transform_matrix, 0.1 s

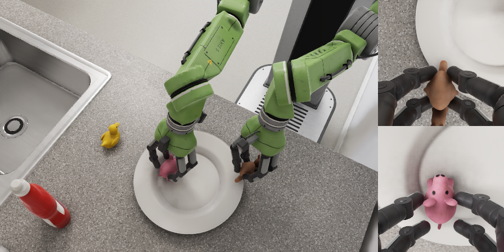R 800 -142 53, 30 -5 -95, 19 98 1, 32, tips 19 -25 147, 18 23 146, -18 22 147, -18 -21 146. L 721 26 73, 39 -3 -92, -33 -94 -11, 9, tips 19 13 146, 18 -12 146, -18 -12 146, -18 12 146. Camera 1043 65 827, -41 -25 -88, -51 86 -1
right matrix: -0.934 0.194 0.298 0.800 0.187 0.981 -0.054 -0.142 -0.303 0.005 -0.953 0.053; gripper: 0.032; thumb: 0.019 -0.025 0.147; index: 0.018 0.023 0.146; middle: -0.018 0.022 0.147; ring: -0.018 -0.021 0.146
left matrix: 0.858 -0.334 0.389 0.721 -0.352 -0.936 -0.028 0.026 0.374 -0.113 -0.921 0.073; gripper: 0.009; thumb: 0.019 0.013 0.146; index: 0.018 -0.012 0.146; middle: -0.018 -0.012 0.146; ring: -0.018 0.012 0.146

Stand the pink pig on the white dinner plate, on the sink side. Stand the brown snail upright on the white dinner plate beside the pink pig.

right matrix: -0.935 0.187 0.302 0.797 0.179 0.982 -0.052 -0.155 -0.306 0.006 -0.952 0.082; gripper: 0.052; thumb: 0.019 -0.035 0.147; index: 0.018 0.034 0.146; middle: -0.018 0.034 0.147; ring: -0.018 -0.033 0.146
left matrix: 0.789 -0.482 0.381 0.727 -0.487 -0.869 -0.090 -0.004 0.375 -0.114 -0.920 0.073; gripper: 0.000; thumb: 0.018 0.010 0.145; index: 0.018 -0.006 0.144; middle: -0.018 -0.006 0.144; ring: -0.018 0.006 0.144
